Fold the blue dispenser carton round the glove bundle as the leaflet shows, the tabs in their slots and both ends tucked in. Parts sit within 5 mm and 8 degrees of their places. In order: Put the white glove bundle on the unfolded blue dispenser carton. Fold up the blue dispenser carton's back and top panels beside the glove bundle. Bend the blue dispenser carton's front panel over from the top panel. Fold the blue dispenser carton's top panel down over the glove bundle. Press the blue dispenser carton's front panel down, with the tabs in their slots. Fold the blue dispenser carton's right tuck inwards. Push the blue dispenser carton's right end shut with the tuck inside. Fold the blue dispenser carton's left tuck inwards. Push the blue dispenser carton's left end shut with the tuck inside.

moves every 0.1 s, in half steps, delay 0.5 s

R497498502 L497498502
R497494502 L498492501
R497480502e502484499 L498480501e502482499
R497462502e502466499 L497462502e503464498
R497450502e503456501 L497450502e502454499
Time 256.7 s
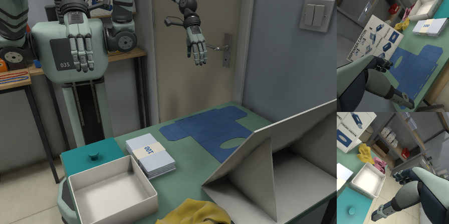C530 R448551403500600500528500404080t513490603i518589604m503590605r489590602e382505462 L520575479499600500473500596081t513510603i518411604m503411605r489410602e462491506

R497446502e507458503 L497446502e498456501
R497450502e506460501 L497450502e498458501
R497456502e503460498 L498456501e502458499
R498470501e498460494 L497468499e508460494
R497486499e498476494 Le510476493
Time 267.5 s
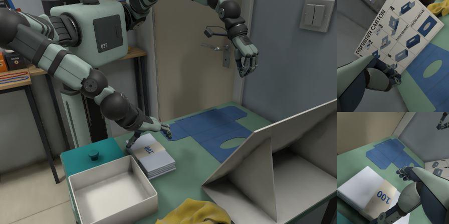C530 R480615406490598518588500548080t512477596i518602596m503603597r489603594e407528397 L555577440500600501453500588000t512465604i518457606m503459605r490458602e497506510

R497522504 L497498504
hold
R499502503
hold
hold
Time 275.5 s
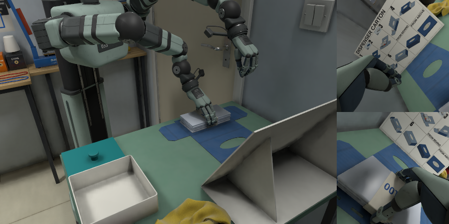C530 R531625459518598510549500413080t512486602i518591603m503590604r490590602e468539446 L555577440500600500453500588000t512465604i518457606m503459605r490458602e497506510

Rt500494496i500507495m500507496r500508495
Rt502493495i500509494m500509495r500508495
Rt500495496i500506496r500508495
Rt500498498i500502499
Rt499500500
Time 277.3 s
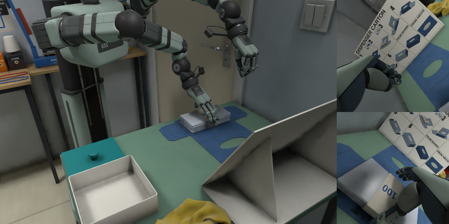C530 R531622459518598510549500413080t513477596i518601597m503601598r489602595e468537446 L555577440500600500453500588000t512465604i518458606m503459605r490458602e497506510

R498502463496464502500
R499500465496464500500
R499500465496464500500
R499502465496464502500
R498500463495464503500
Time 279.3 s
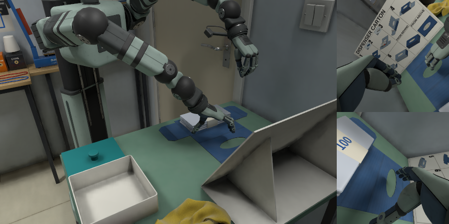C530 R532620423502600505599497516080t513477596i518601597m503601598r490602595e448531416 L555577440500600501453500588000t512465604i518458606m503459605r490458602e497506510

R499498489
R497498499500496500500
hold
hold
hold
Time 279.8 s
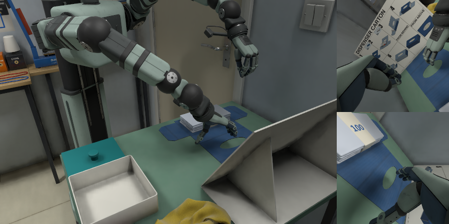C530 R532621415500600501590500544080t513477596i518601597m503601598r489602595e450537417 L555577440500600501453500588000t512465604i518458606m503459605r490458602e496506510

hold
hold
R499498503
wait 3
Rm500499500
Rt500503502i498497503m500485503r500492503
Rt500507505i496493505m500455495r500463503
Rt501509506i495489506m501443477r501438483
Rt502509505i497490505m502454464r502443461
Rt500507503m502478470r502469462
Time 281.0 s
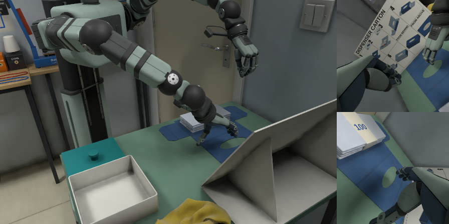C530 R533621414500600500588500547080t513477596i518601597m503601598r489602595e451539417 L555577440500600501453500588000t512465604i518458606m503459605r490458602e496506510

Rm501493484r501492479
Rr501499494
Rr500500495
R499502503t499503501i499497501m500500499 L492510511
R499510503t499506501i499494501 L479528525496500497500e494488507
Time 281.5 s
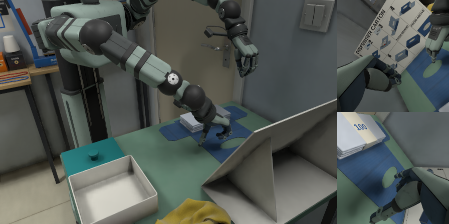C530 R533621414500600500588500547066t514487602i513591603m505540572r491536571e451539417 L555577440500600501453500588000t512465604i518458606m503459605r490458602e496506510

R497512504t500509499i500491498 L463548539492500497500e497478517
R496508502t500510494i500490493 L453564551492500497500e500480520
R496506502t500511489i500493492 L448574558491500495500e509488520
R499506503t500504495i500496494 L446580559491500495500e517498516
R499506503t500503495i500496495 L447580556491500495500e520508508
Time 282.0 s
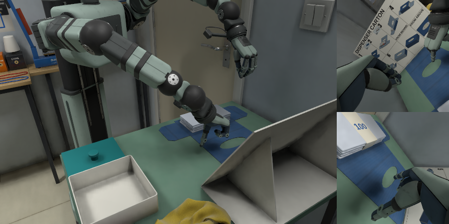C530 R533622414500600500588500547058t513491604i513587604m505537563r491534556e451539417 L554579441500600500453500588000t512465604i518458606m503459605r490458602e496505510

R499506503t500502499i500498500 L448580553494500496500
R498508501t500508498i500494501m500500498r500500499 L458574547494500496500
R498508501t500501498i500500499m499500500r501500500 L468568535
R496506502t500504500i500495498m500500499r500500499 L481556520497500499500
R497506504t501508500i501491497m500500498r500500498 L492546511
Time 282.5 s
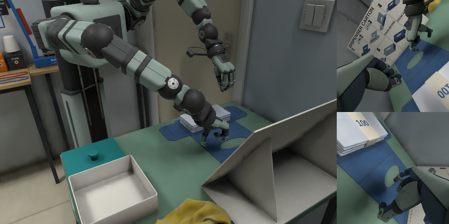C530 R533624414500600500588500547038t512505597i513574597m505537562r491534556e451541418 L541598454504600492453509588000t512465604i518458606m503459605r490458602e496500515

R498508501t500498499i500502499m500500501r500500501 L498528505
R499510503t500500499i500501500m500500501r500500501 L499512503
R497508504t499494498i499507499m500500502
R497504504
Rt500497499
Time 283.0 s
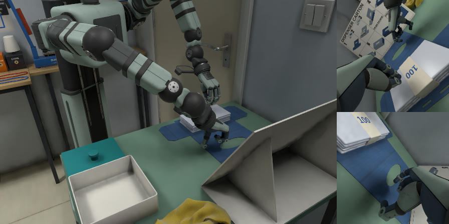C530 R533627414500600500588500547030t513510595i513568595m505537561r492534555e452543418 L533615463507599488453514587000t512465604i518458606m503459605r490458602e501506514

Ri500501500
hold
hold
hold
L497498504
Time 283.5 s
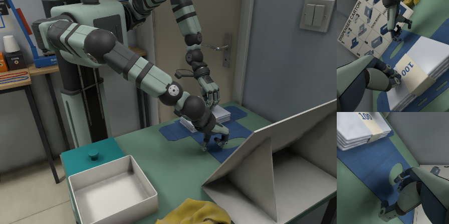C530 R533629414500600500588500547033t512508593i512571593m505537562r492534555e452545418 L533618463507599488453514587000t512465604i518458606m503459605r490458602e503509513

hold
hold
L498498501
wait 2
R499502503 L503502501
R501508502497500499500 L506506499
R502512504 L506510499
R501510502 L506512499
R499510503 L504510500
R497508504 L501510502
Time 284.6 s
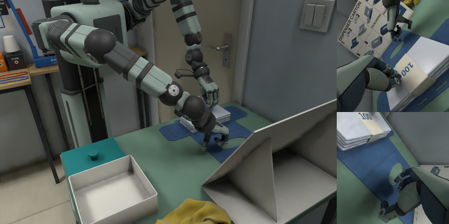C530 R533629414500600500588500547034t513507593i512572594m505537562r492534555e452545418 L533618463507599488453514587000t512465604i518458606m503459605r490458602e503509513

R499506503 L498512501500502500500t502484494i499510496m501504498
R500506500 L500514500t504472484i498518491m501508495
R500506500 Lt506467479i498522488m501510494
R498506501t501499500 Li497521488
Lt506472481
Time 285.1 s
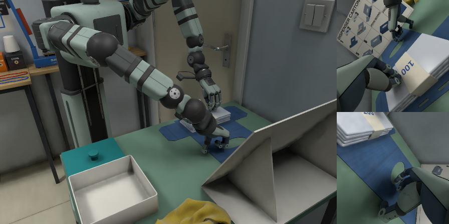C530 R533632414500600499588500547034t513507593i512572594m505537562r492534555e453548419 L535620463507599488453514587000t512465604i518457606m503459605r490458602e504512512

Ri500501501 Lt507472481
Rt500502499i500499499
Rt500506498i500495498
hold
hold
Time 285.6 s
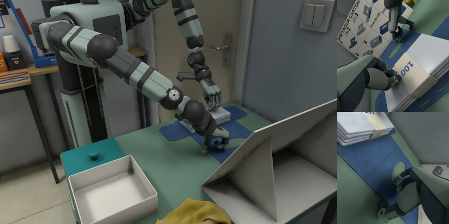C530 R534632414501600499588500547034t513507592i513571593m505537562r492534555e453549420 L535621462507599487454515587000t511459602i517461604m503460604r490458602e505513512

Rt500501500i501495501 Lt505478486i499514492m501507496
Rt500501500i500499500 Lt503485492i499509496m500505498
Rt500504499i500496499m500500499r500500499 Lt502493496i501504499m499502500
Rt500507499i500494499m500500497r500500497 Lt501501499i503499501m498500501
Rt501508499i501493499 Lt501503500i504498501m500499502
Rm500500497 Lt500503500i501498501
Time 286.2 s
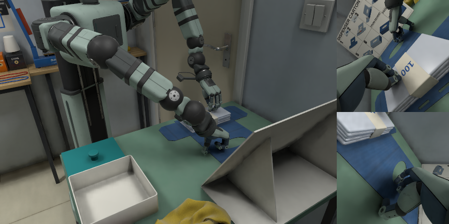C530 R533633414500600499588500547027t513512591i513567591m505537562r492534555e453549420 L535621462507599487454515587000t511459602i518462604m503460604r490458602e505513512

Rm500500497r500500498 Lt499502500m499497502
Rr500500498
hold
Rt501509498i501492498m500500497r500500498
R499498503497500499500t501511498i502489497r500500498
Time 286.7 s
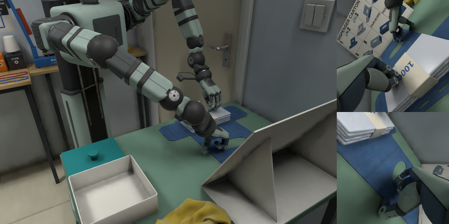C530 R533633414500600499588500547027t513512591i513567591m505537560r492534553e453549420 L535621462507599487454515587000t511462602i519461605m503460604r490458602e505513512

R497492504494500496500 Lt500502500
R498484505486500493500t501512497i501488497m500500498r500501498
R498476505480500490500
R497468508473500486500m500501498e489448492 Li501498501
R496464511470500483500r500501499
R495464513468500484500 Lt500501500
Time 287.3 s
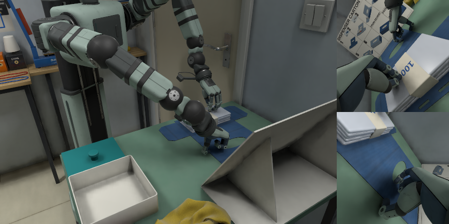C530 R533633414501600499588500547026t513512591i513567591m505537555r492534550e453549420 L535621462507599487454515587000t511463601i520460605m502460604r490458602e505513512

R494468516468500484500
R494468516470500483500
R493470519468500484500
R492472520468502484500
R491472522467500482500
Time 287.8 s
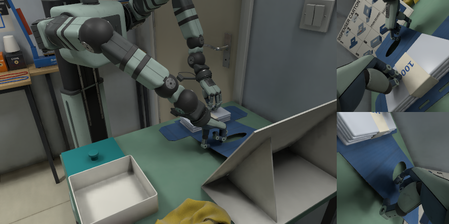C530 R533627414511597479588500548026t512513591i513566592m505538553r492535548e451536418 L535621462507599487454515587000t511463601i520460605m502460604r490458602e505513512

R490474525467500482500 Li500499500
R490476525470500483500
R490480525470500483500
R488482526468502484500
R487482528468502484500
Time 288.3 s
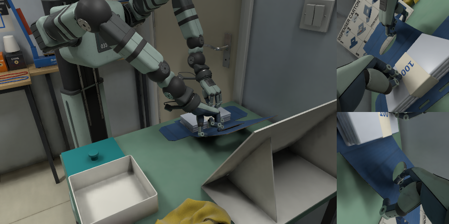C530 R531618417525584452588500547026t512513591i513566592m505538552r492536547e450524421 L535621462507599487454515587000t511463601i520460605m502460604r490458602e505513512

R486484531467500482500e521514521
R485488529467500482500t504511497r500501500
R485490529468500484500
R486492531468500484500 Li499500500
R487494533470500483500
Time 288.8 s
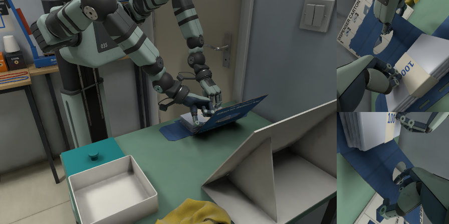C530 R528611423537562430588500547026t512513591i513567592m505538552r492536547e453519428 L535621462507599487454515587000t511463601i520459605m502460604r490458602e505513512

R486498531469500481500 Li499501500
R484500532467500482500
R484502532468500484500
R489504527473502486500
R495504513489502492500
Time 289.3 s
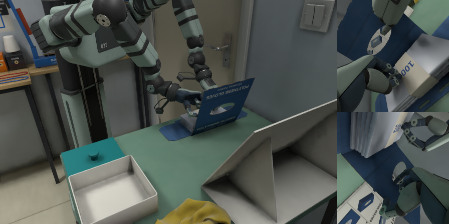C530 R525607430545531416588501548026t512513591i513566592m505538552r492536547e458525431 L535621462507599487454515587000t511463601i520459605m502460604r490458602e505513512

R503502496507500501500
R511502481520500510500 Lm500498502
R514502473529500515500
R515504471535500517500
R515506471535502517500 L495512504501500502500
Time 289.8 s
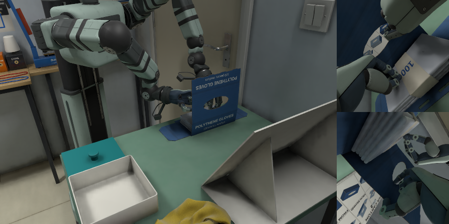C530 R521605437547500412588501547026t512513591i513566592m505538552r492537547e460543429 L535621462507599487454515587000t511464601i519460605m502460604r490458602e505513512

R513508472533502518500
R513510472533500518500
R510510475529500515500
R508510480526500512500
R506506488
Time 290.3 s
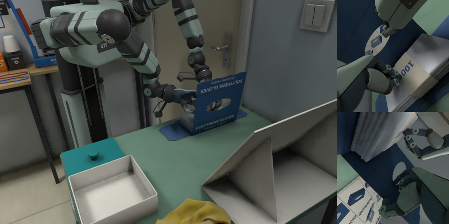C530 R523606433547520414588500548026t513513591i513566592m505538552r492537547e460532430 L535621462507599487454515587000t511464601i519460605m503460604r490458602e505513512

R501502497505500502500
hold
hold
L496496506i501500500
L497478504t499505501i501495501m499493502r499495500
